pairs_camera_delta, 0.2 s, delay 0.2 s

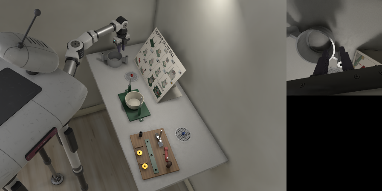R -156 -324 1755, -9 62 78, 75 -48 46, 26. Camera 1304, 9 -61 -79

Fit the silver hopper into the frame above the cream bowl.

position x=+0 y=-2 z=+2 rotation rx=+0.3 ry=+0.0 rz=+0.0
